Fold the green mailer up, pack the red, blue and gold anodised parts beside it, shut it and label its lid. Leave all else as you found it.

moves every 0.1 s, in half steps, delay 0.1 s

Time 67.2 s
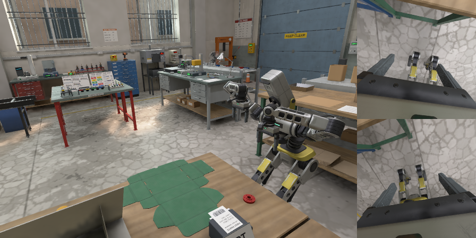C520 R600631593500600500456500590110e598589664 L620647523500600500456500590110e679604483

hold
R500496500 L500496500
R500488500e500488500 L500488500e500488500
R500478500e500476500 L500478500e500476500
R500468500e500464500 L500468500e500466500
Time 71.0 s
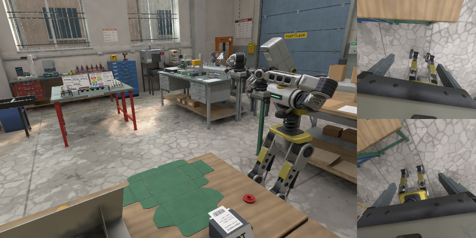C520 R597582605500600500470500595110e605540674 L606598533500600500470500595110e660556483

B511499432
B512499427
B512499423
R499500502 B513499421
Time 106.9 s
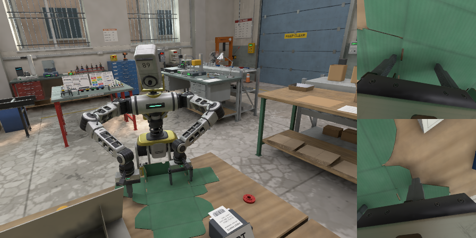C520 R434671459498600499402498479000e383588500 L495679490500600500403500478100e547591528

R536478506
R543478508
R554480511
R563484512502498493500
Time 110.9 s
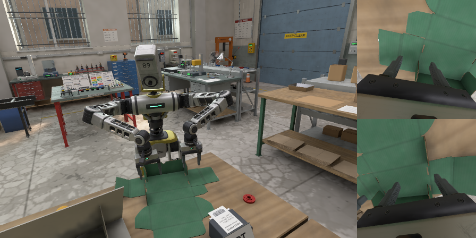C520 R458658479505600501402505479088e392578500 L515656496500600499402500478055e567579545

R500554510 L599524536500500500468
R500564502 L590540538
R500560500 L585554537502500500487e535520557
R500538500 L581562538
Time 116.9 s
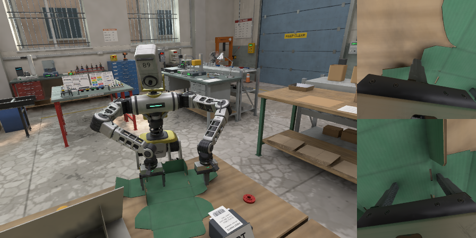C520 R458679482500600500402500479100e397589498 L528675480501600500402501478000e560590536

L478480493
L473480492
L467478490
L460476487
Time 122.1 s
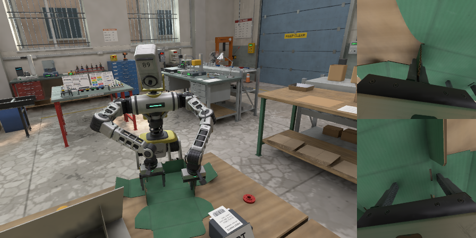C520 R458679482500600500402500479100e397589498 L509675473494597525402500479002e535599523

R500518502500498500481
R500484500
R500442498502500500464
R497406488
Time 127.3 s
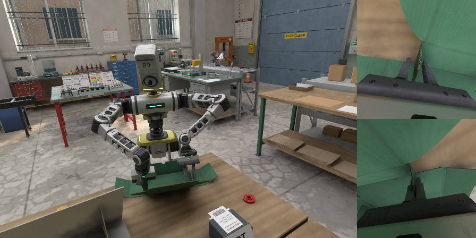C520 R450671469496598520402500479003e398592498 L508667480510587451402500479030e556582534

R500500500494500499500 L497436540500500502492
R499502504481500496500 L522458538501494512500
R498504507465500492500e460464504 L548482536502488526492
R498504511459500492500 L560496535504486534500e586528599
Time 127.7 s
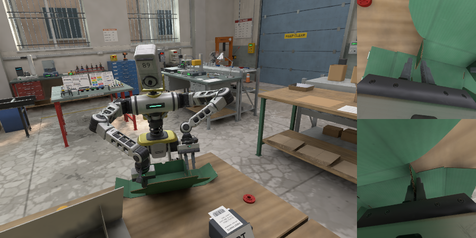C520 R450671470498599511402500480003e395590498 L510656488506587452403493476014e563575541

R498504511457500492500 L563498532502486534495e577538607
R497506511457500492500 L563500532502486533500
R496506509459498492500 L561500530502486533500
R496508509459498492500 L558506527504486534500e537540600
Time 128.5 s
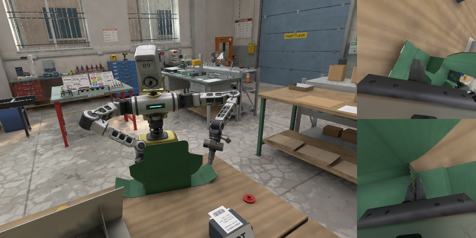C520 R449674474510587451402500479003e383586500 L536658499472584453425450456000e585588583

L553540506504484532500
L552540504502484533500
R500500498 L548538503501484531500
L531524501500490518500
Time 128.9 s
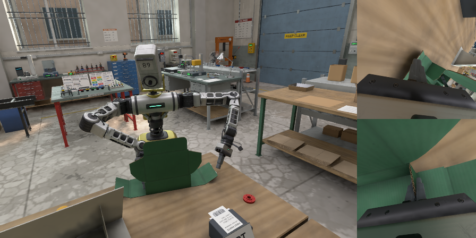C520 R449674474512583445402500479003e383589500 L548667501458576450445435447000e586592590

L510508500
hold
hold
R501500498498500500500
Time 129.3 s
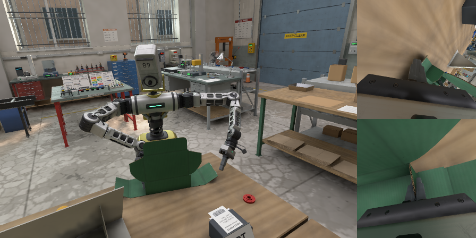C520 R449674474512583445402500479003e383589500 L550669501456574449450433445000e586593591

hold
L499498502
hold
L499498502
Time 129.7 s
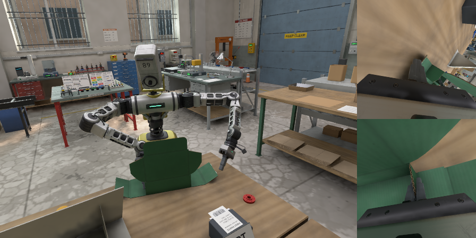C520 R449674474512583445402500479003e383589500 L550669501456574449450433445000e586593591

hold
hold
hold
L482528494497500505500
L462548489494504508513
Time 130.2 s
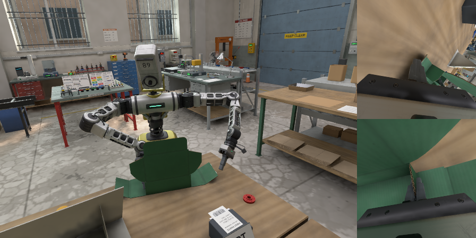C520 R449674474512583445402500479003e383589500 L550668501456574449450433445000e586593591

R500502500 L455526486491508506500
L459484485488512503537
L464460486485516499500
L468454485485520496517
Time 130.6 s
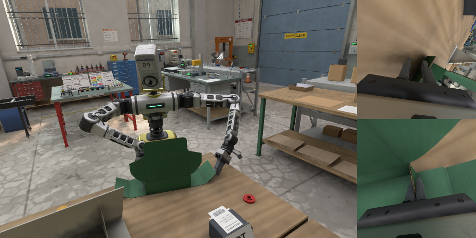C520 R449674474512583445402500479003e383589500 L541671498449568447449427454037e586595586

L466456486482520492500
L461460485481520490509
L455464484482522486500
L451472483484520483503
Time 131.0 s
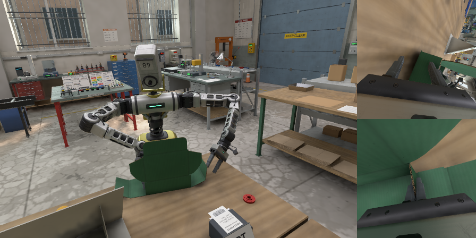C520 R449674474512583445402500479003e383589500 L534663495446565447441425470063e586595585

L449480484487514489500
L447488484492510494500
L445494485
L445496485
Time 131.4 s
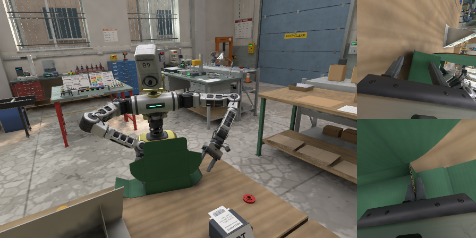C520 R449674474512583445402500479003e383589500 L522658491445564447431429485066e584592577

L449498484
L451502485499500502500e488498458
L454504487e488502460
L455504486500500500497
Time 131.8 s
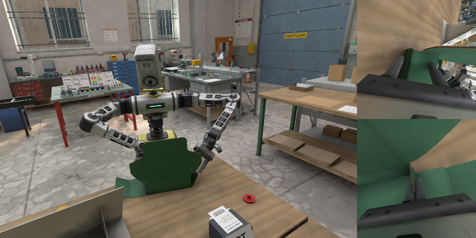C520 R449674474512583445402500479003e383589500 L511658488444563446432428486066e581591567

L454502487501500498500
L456508490502500493500
L470510495506500482500
L483514498507500471495
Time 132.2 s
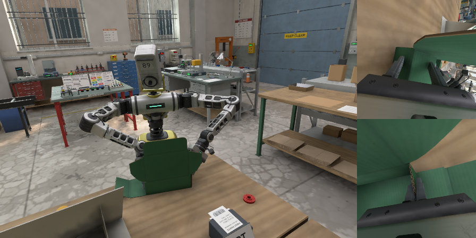C520 R449674474511583445402500480003e383589500 L502659486447566447429431485063e578593560

L488516501508500465500
L490520502508500465492
L495524503508502465500
L495526505508502467495
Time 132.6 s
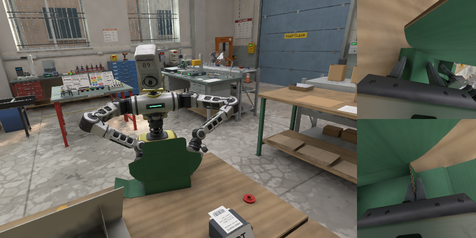C520 R448674474511583445402500481003e383589500 L501661486464579450415450481052e575592554

L498530507510502467500
L498534509510502467500
L500538508510500465500e452494446
L502538508508500463500e450498446
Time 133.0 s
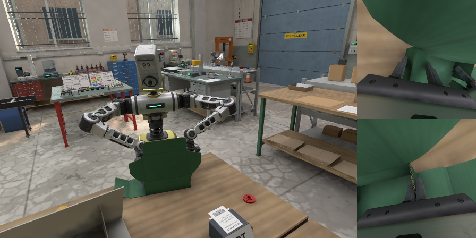C520 R449674474511583445402500480003e383589500 L501667487489589456405478480047e565590541

L503538503496498466500e454508454
L502538501487498472503
L502536501490500484500
L502534501
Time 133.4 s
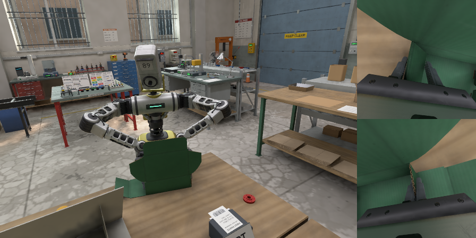C520 R449674474512583445402500479003e383589500 L501674488509587451402498479048e557593534

L502538501
L502546501
L502544501
L506540501498498499478
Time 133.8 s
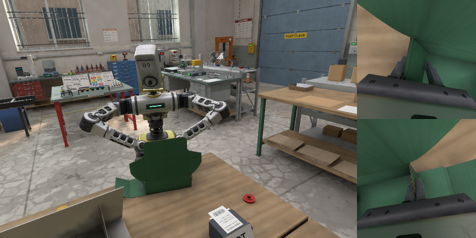C520 R449674474512583445402500479003e383589500 L501675488510587452402500480050e556593534

L515534503
L526528504494500501460
L519522502493502504490
L519518502492502500490
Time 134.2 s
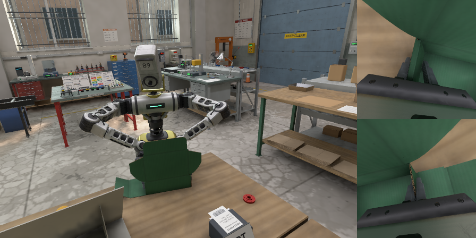C520 R449674475511583445402500480003e383589500 L503676489511588454402501478028e557593534

L519520502493502498479
L515518501495502495474
L508510500
L506502499
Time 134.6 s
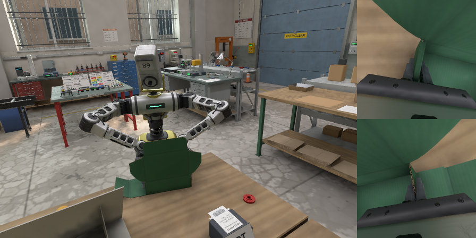C520 R449674475511583445402500480003e383589500 L505675489510588454402499479012e560592536

L504500499
L501502498493502498497
L501508498
L501518498
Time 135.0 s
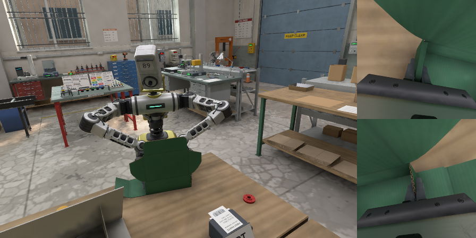C520 R449674474512582444402500479003e383589500 L506675489510588453402499479010e560592537

L501526498495502497506
L501532498
L502540500
L502546500
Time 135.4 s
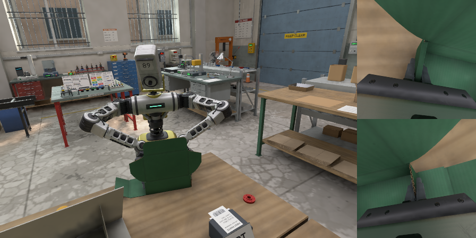C520 R449674474511583445402500480003e383589500 L506675489510588453402500479010e560593536

L502548500
L502544500
L502524500
L502506500
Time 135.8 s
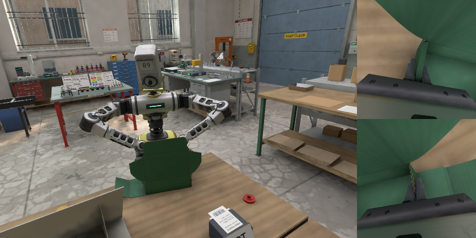C520 R449674475511583445402500480003e383589500 L506676489510587453402500479009e560593536

L502502500
hold
hold
hold
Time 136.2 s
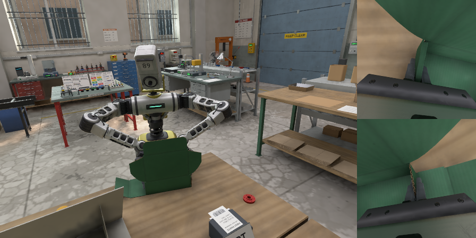C520 R449674474511583445402500479003e383589500 L506675489510588453402500479009e560593536

L500502498496502499490
L500500498
hold
L500502498496502499507
L500508498
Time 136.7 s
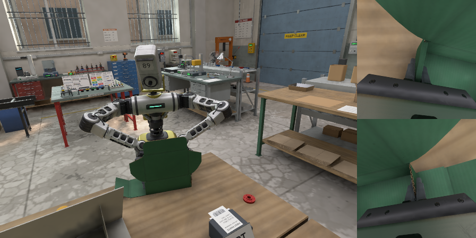C520 R449674474512582445402500479003e383589500 L506675489510587452402500479009e560593536

L500516498
L501524498
L502532500
L502540500
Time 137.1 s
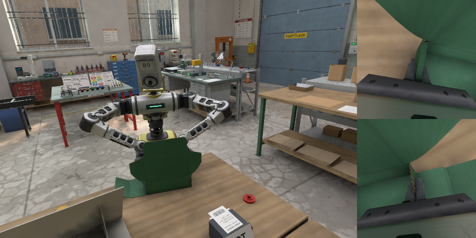C520 R449674474511583445402500479003e383589500 L506675489510587453402500479009e560593536

L502546500
L502548500
L502544500
L502524500
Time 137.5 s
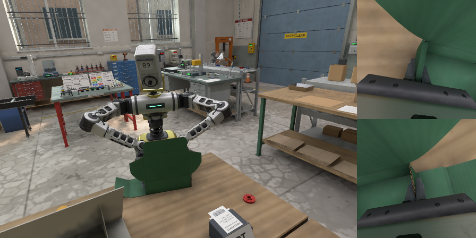C520 R449674474511583445402500479003e383589500 L506676489510587452402500479010e560593536

L502506500
L502500500
hold
hold
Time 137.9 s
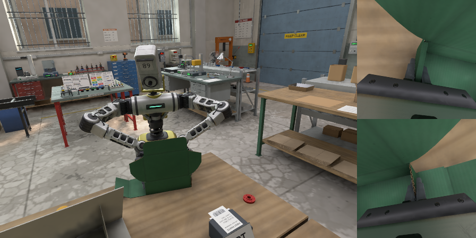C520 R449674474512582445402500479003e383589500 L506675489510587453402500479009e560593537

hold
R500502498500500500523
hold
hold
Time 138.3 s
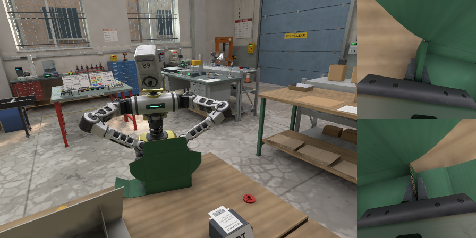C520 R449674474512582444402500479026e383589500 L506675489510587452402500479009e560593537

L502504500
R499494504
R494462526
R487430546501500498495
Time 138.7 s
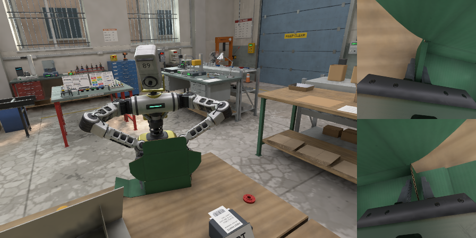C520 R449673475512582445402500479026e382589500 L506675489510587452402500480009e560593537

R469426542506504492500
R450438524513508485492
R439462503519510477500
R435480487522512472495
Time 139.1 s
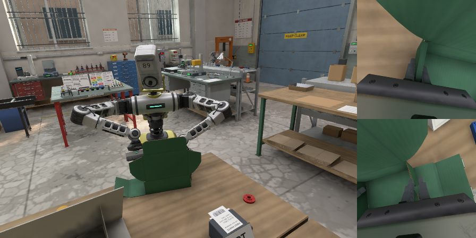C520 R441658483517585449402509483014e370580506 L505675489510587452402500480009e560593537

R435490479523514470500e397516575
R435492477523514470500e413520575
R435498477522514470500e427522573
R439504478520514471493
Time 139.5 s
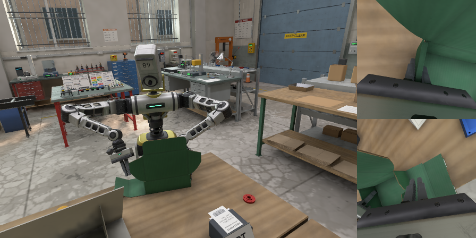C520 R427656478532587462406533497007e348582522 L505675489510587452402500480009e560593537

R441516479520514471500
R443524479518514471500
R444534481518516471500
R446540480517518469500
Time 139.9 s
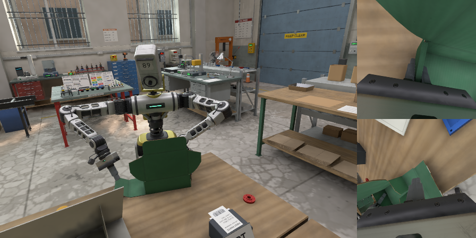C520 R414660474547583469416553512000e338587534 L505675489510587452402500480009e560593537

R448542480517518469500
R452540481516516471500
R470526487508510482500
hold
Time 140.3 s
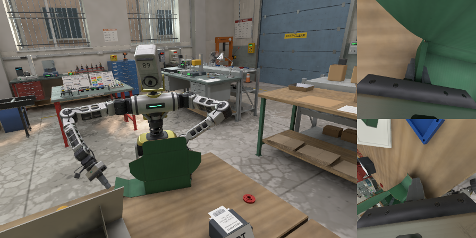C520 R403668470560575472431567529000e336592539 L505675489510587452402500480009e560593537

R500500500500500500500
R500500502
R504504501
R521528503501498496500
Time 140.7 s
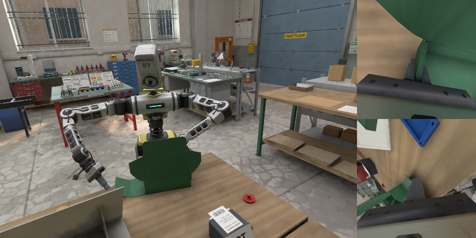C520 R403669470561574471432567529000e336593539 L505675489510587452402500480009e560593537

R539546507500496490513
R545524506495492489500
R544484504490488492523
R540460503485484496500
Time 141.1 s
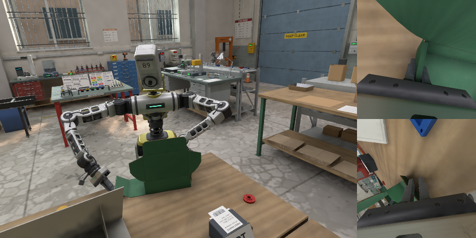C520 R411674471567569473435572525028e338596535 L505675489510587452402500480009e560593537

R537454499483482496518
R537456499482480500500
R542460502480478503509
R548466505479478505500
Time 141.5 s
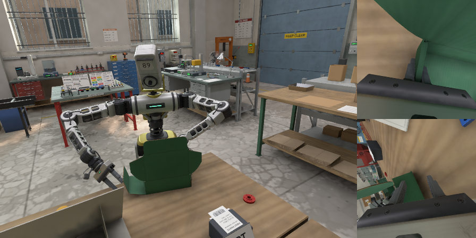C520 R420663471571565474433574503063e338595534 L506675489510587452402500479009e560593537

R551472506479480507503
R553480508483486506500
R555488507488490503500
R555494507
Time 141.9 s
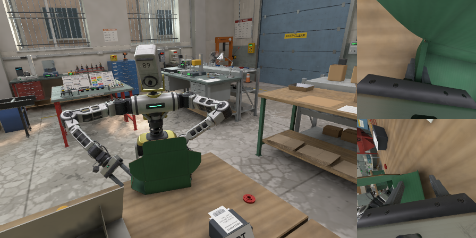C520 R431659472572564473431571486066e342593529 L505675489510587452402500480009e560593537

R556498509e529480460
R553500508e536476460
R551502508501500498500e534484463
R549502507e531496468
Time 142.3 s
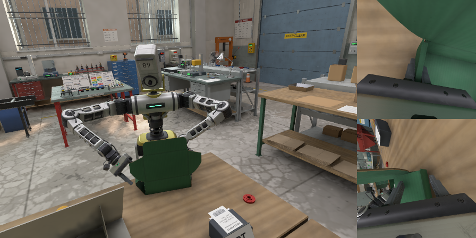C520 R441658474572564474431571485066e346590523 L506675489510587452402500479009e560593536

R547502507500500500497e530498470
R547504509500500502500e528504473
R544508510499500506497e525514475
R529512507496500519500e524516480 Le502504501
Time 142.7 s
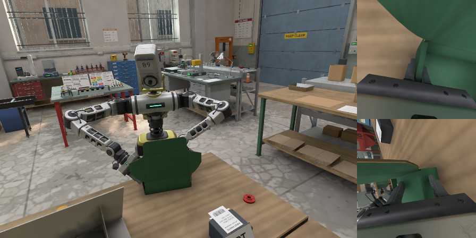C520 R453659476571565474430570485063e354591515 L506675489510588453402500479009e560593536

R516514506495500530496
R512516507494500534500
R510520508492498535493
R506526507494498534500
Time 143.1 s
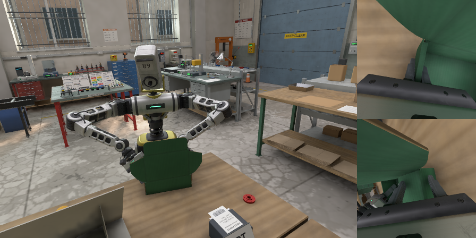C520 R453661476555578469417552483054e358591512 L506675489511587453402500479009e560593537

R504528509496498534494
R500530508494500534500
R500532510494498534500
R500536508496498534500
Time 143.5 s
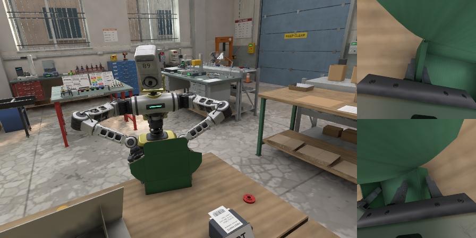C520 R453665477533587464406527480048e368588506 L506675489511587453402500479009e560593537

R498538507494500534500
R497540503484502529500
R496540501478502520481
R489536498483500508500
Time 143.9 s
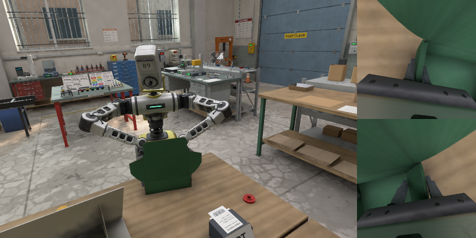C520 R453673478513589456402503479047e381589501 L506675489510587452402500480009e560593537

R483530496494500501463
R481532498
R487532499
R494530501
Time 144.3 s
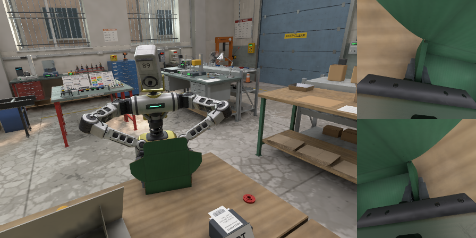C520 R449674476510587451402500480010e381591501 L506675489510587452402500479009e560593536

R496526501500498500495
R499518502500498500495
R499510502
R499508502
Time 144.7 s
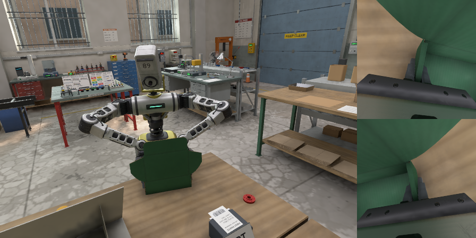C520 R449674476510587451402500479009e381591501 L506675489510587452402500479009e560593537

R499508502500500500507
R499516502
R499524502
R498538500
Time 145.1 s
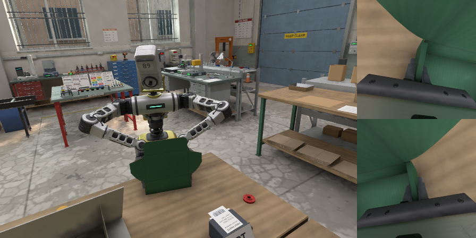C520 R449674476510587451402500480009e381591501 L506675489510587452402500479009e560593537

R498550500
R497550503
R496542501
R498524500
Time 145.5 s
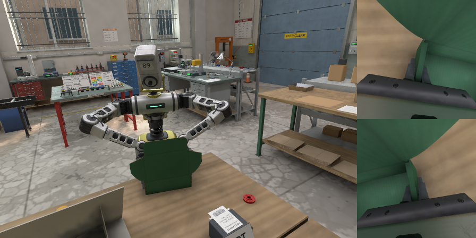C520 R449676477509587452402500480010e381592501 L506675489510587452402500479009e560593536

R498506500e500500500
R498502500
R500502498
hold
